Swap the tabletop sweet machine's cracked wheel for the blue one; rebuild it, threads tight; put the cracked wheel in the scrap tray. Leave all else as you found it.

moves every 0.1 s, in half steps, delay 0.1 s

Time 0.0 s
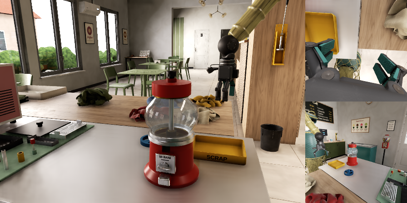C514 R579556497499600500552500585112e664413498

hold
R500496500
R500484500e500484500
R500468500e500466500
R501454499e501456499
R501446499e507454499
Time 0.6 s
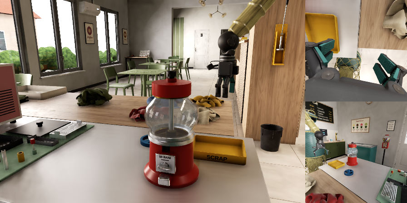C514 R579551497499600500552500585112e665410498

R500450500e506456500
R500460500e499460501
R500462500e497460500
R500458500e500458500
R501458499e500460500
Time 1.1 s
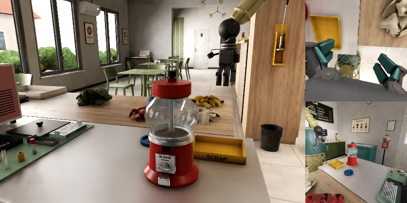C514 R579539497500600500552500585112e665398498

R500462500e499460501
R500464500e496462501
R499472499e492464500
R500484500e493478498
R500496500e497494500
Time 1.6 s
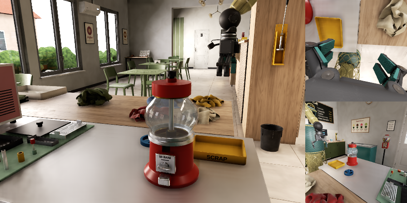C514 R579530497500600500552500585112e665387498

hold
hold
hold
hold
R501494504
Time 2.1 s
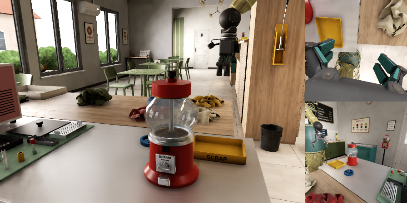C514 R579530497499600500552500585112e664387498

R505474523
R511446547503500500500
R521418571
R531398586e581464525
R540386595
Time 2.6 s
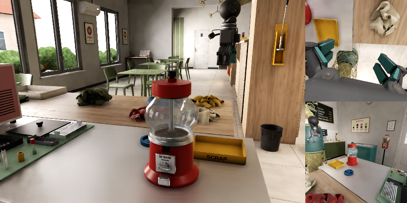C514 R582516509499600501552499585112e673382502

R548384592
R554394584e593472522
R553410571499500499500e580480515
R542430551
R526458530500500497500
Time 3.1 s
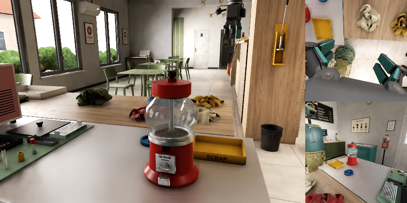C514 R596489531499600500552501585112e698374509

R510482513
hold
hold
hold
hold
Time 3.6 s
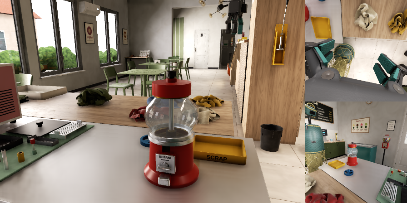C514 R598485534500600500552500585112e703373510

B501500505
B503500514
B506500526
B509500537
R496500498 B511500548
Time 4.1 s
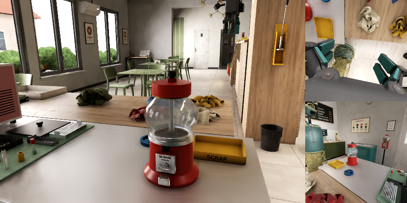C514 R591485528500600500547500588112e698373510

R497500497 B513501557
R499500496 B515501565
B516501570
R497500497 B517501575
B518501578
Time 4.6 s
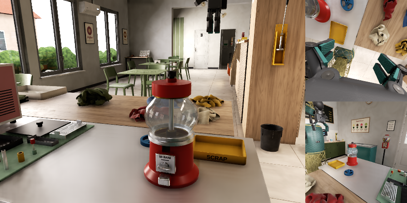C514 R561485498500600500525500597112e672373506

B519501578
B519501578
B517501574
B516501569
B515501562
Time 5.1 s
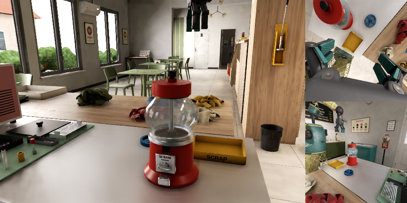C514 R536485454500600500497500600112e640373493

B513501554
R501500501 B510501544
B508501533
R503498503 B505500522
B502500510
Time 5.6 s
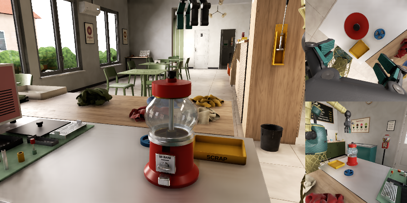C514 R528485425500600501480499598112e622373479

R501498504
hold
R501500501
hold
hold
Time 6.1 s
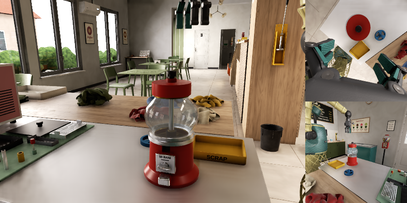C514 R527485424500600500479500598112e620373479

hold
R499494499500502500460
R494492497500506500460
R486502494500526500460
R480516494500548500460
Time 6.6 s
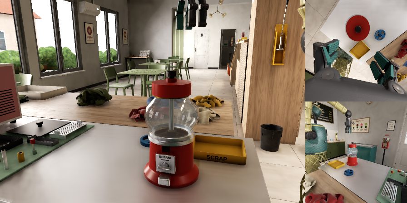C514 R526484424500600500483500599083e620373478

R479522492500564500477
R482520492500574500500
R486518494501578501500
R487518495501578501500
R487518495501580501500
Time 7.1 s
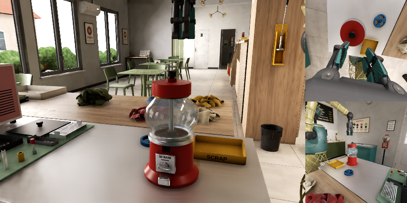C514 R521490422500600500546500589048e621374459

R485518495500578500500e504514425
R485520495499578501500e501516428
R486520497500578503500e499518432
R487518495501578501500e491514459
R487518495500578500500e483510488
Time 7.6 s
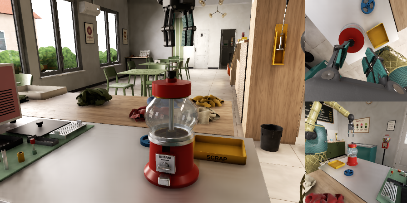C514 R518495421499600500594500534048e622378438

R487520498500578500500e479508501
R487520498500578500500e480508502
R487518495500578500500e482508498
R490520495500578500500e482510495
R490526495501576501500e482510495
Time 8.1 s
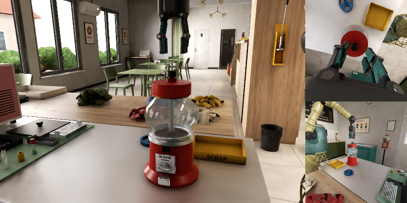C514 R514500420500600500592500462048e616380436

R492528497501568501500e486514480
R493528498499546501500
R497528497499524501500
R501520499
R501512501500502500500
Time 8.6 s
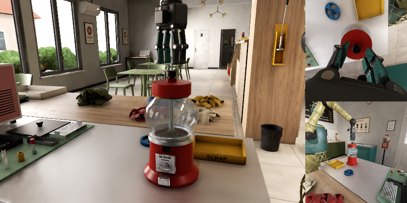C514 R512508419500600500567500426048e613384432

hold
R500502500
hold
hold
hold
R501510499500504500500
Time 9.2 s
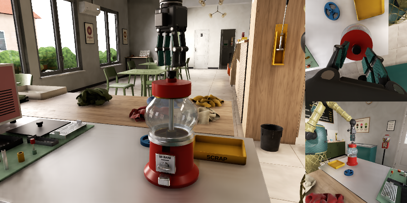C514 R512509419500600500567500426048e612384431

R503522497500508500500
R500530497
R499530499500502500500
R500522500
R501514501
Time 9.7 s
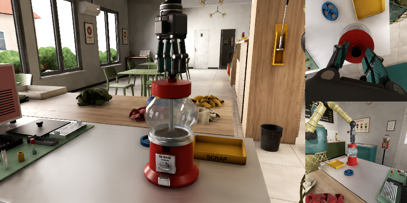C514 R512515419500600500564500423048e609386429

R501506499
hold
hold
hold
hold
hold
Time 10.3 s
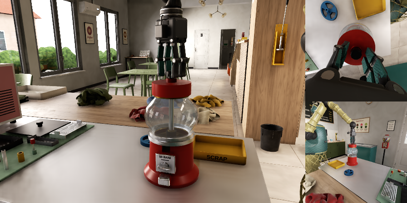C514 R512517419500600500564500423048e608387429

hold
R500500500501500501468
hold
hold
hold
hold
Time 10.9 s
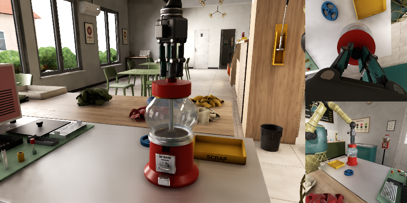C514 R512517419499600501564501423026e609387428

hold
R500500500499476499500
R501500499499432499500e478486564
R503500500499398499500
R501500501499388499500e467488602
R503500500499388499500
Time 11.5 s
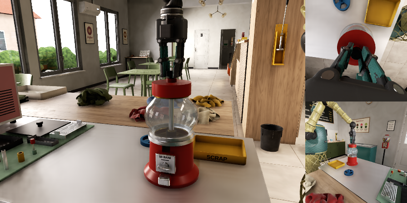C514 R512517419499600501594501467026e606385439

R501500499499388499500e462500605
R501500499499390496500
R501500499499390496500e459514605
R503500500499388496500
R503500500499390496500
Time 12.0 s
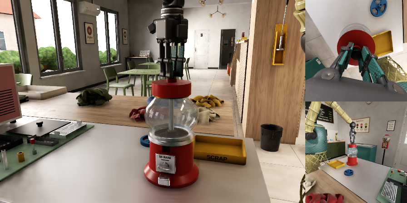C514 R513517419499600501576500565026e597385464

R503500500500390497500e456532596
R501500499500390497500
R501500499500390497500
R501500499500388497500
R501500499500388497500e458550581
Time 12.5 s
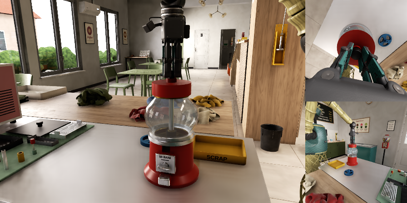C514 R513516419499600501482499598026e586393488

R501500499500390497500
R501500499500388497500
R501500499500390497500e466556563
R501498499499390499500
R501498499499388499500
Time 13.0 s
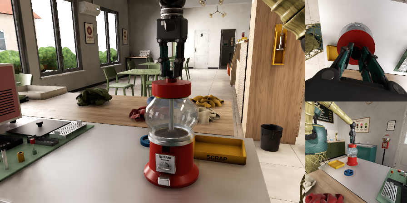C514 R512516419499600501406499534026e577406506

R501498499500388497500e469554546
R501498499500390497500
R501498499500390497500
R501498499500390497500e475550532
R501498499500390497500
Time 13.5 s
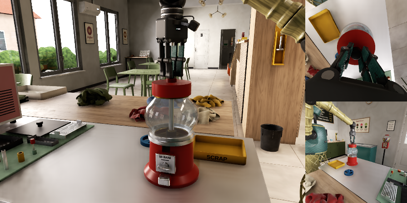C514 R512516419499600501423499436026e570419518

R501498499500390497500
R501498499500394497500e481542521
R501498499500394497500
R501498499500394497500
R501498499500394500500e485536514
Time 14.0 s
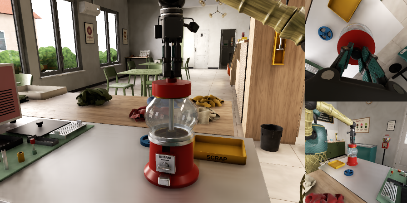C514 R512516419499600500514500401026e564431524

R501498499500394500500
R501498499500394500500e487536512
R501498499501404499500
R501498499501444499500
R501498499500482500500
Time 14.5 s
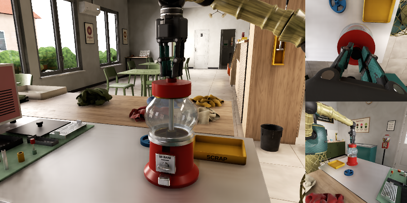C514 R512516419499600500587501451026e561440528

hold
hold
R501498499500500500515
hold
hold
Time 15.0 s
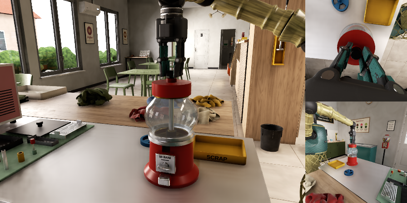C514 R512516419499600500588501453039e561440528

R501500499500508500500
R501500499500544500500e503492497
R501500499500584500500
R500500500500602500500e510472490
R501498499500604500500
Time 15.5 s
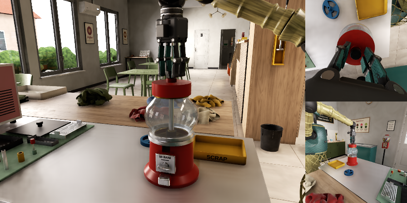C514 R513516419500600500562500421041e562438527

R501498499500606500500e513466485
R500500500501606501500
R500500500501606501500e515464483
R501498499501606501500
R501500499500606500500e518462481
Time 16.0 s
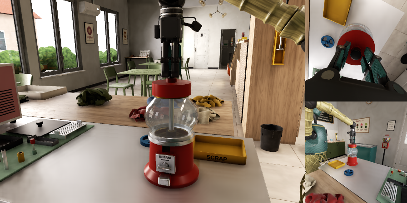C514 R513516419500600501468500405041e565428523

R499498499499608501500
R500498500501610501500e521456475
R500498500501612501500
R501500499500610500500
R501498499500612500500e525452463
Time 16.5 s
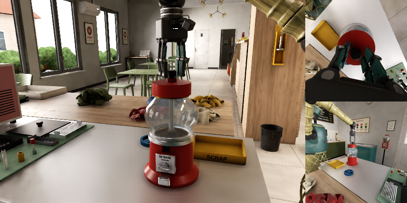C514 R512516419500600500402500479041e570417516

R500498500501612501500
R500498500501612501500e530452453
R501498499500610500500
R501500499500610500500
R500500500501610501500e534450437
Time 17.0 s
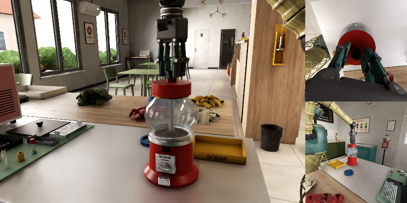C514 R513516419500600500433500574041e578404504

R500498500501610501500
R500498500500612500500
R500498500500612500500e538460423
R501498499501612501500
R500500500501612501500e538468415
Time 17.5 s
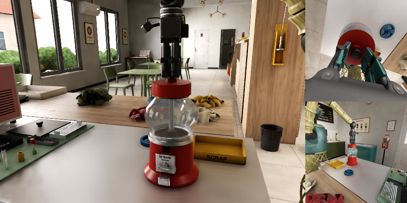C514 R513516419500600500531500595041e588391485

R501498499501610501500
R500500500500610500500
R500500500500610500500e535484412
R500500500500608500500
R500498500501610501500e535494406
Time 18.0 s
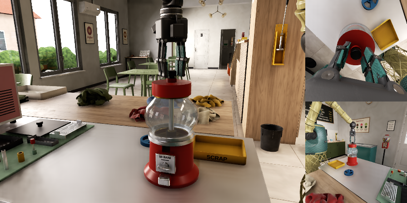C514 R513516419500600500598500522041e598385461

R501498499501610501500
R501500499501612501500
R500500500500610500500e530514406
R499500499500582500500
R500500500500536500500
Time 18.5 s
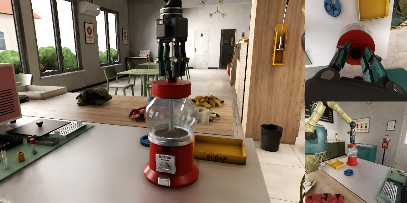C514 R513516419500600500570500428041e607385435

hold
hold
R500500500501498501475
hold
R500498500500500500500
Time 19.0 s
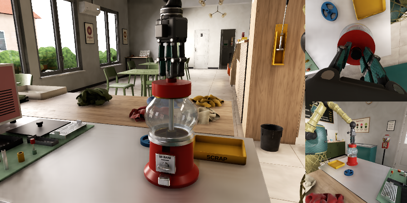C514 R513516419499600501563501423028e608386430

R500498500
hold
R500498500500470500500
R500498500500426500500e478486570
R500500500499398499500
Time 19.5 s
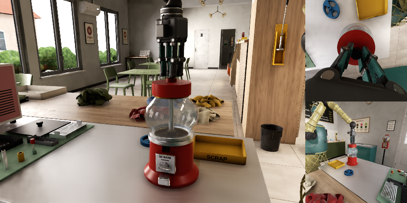C514 R513516419499600501575501434026e608386432

R500500500499388499500
R500500500499388499500e466498604
R501500499499390499500
R501500499499388499500
R501500499499388496500e457516603
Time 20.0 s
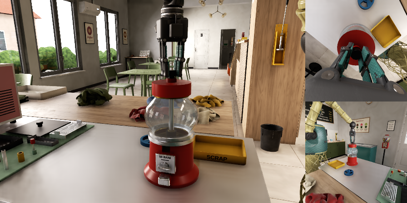C514 R513516419498600501595501531026e600384456

R501500499499390496500
R501500499500388497500e456528599
R501500499500388497500
R501500499500390497500
R501500499500390497500e458544584
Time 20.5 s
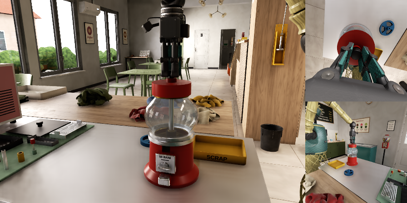C514 R512516419499600501521500598026e589390482

R501498499500388497500
R501498499500388497500
R501498499499390499500e461552570
R501498499499390499500
R501498499499390499500e466556560
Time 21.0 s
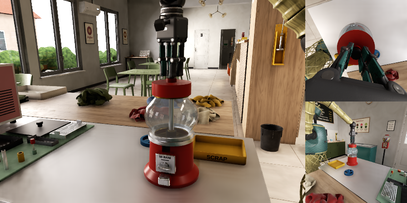C514 R512516419499600501427499568026e579402502

R501498499500388497500
R501498499500388497500
R501498499500390497500e470554544
R501498499499390496500
R501498499499388496500
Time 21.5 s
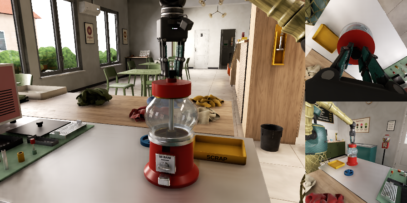C514 R512516419498600501404499471026e571415515

R501498499500388497500e476548530
R501498499501390499500
R501498499500392497500e481542521
R501498499500394497500
R501498499501394499500e483540516
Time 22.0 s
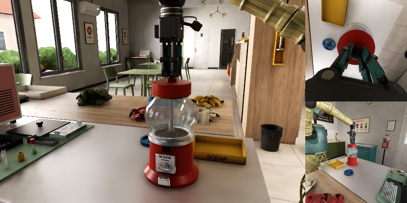C514 R512516419499600500476500403026e566427523

R503498497500394500500
R501498499500394500500
R501498499501394499500e486534511
R501498499501394499500
R501498499500408500500
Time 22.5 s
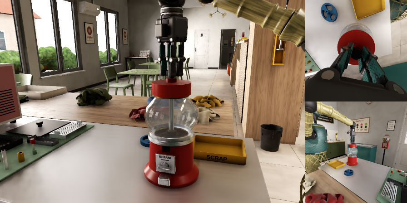C514 R512516419499600501568501427026e562437527

R501498499500446500500e493518504
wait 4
R503498497
R502496496
hold
hold
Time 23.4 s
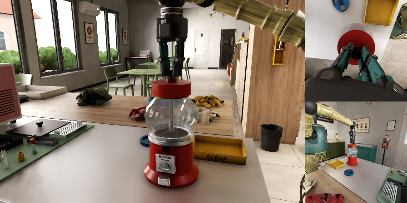C514 R512516419499600500588501453026e560441528

R502496496500500500515
hold
hold
R501500499499508499500
R500500500499544499500
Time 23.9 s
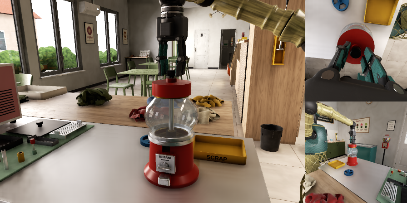C514 R513515419499600500588501453041e560441528

R500500500500584500500e509476492
R501498499501602501500
R503498497501606501500e513468488
R501498499500606500500
R501500501500606500500
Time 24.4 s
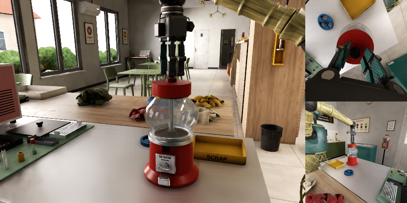C514 R513515419499600500527500404041e563434526

R500498500500606500500e515464483
R501498499500604500500
R501500499500606500500e515464481
R500500500501610501500
R500500500501612501500e521456472
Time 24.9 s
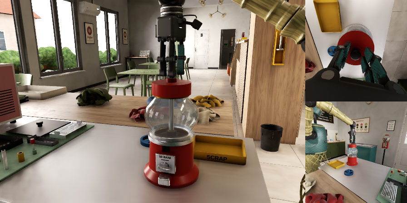C514 R513516419500600500433500426041e567425521

R501498499501612501500
R501498499500610500500e522454468
R500498500500610500500
R500498500501612501500e527452458
R500498497501610501500
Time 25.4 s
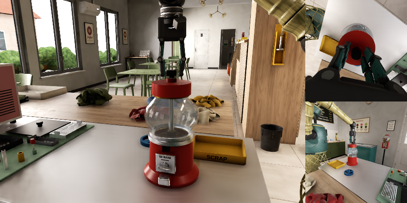C514 R513516419500600500402500521041e573412512

R501498499500610500500
R500498500500612500500e531450446
R500500500501610501500
R500500500501610501500e534454434
R501498499501610501500
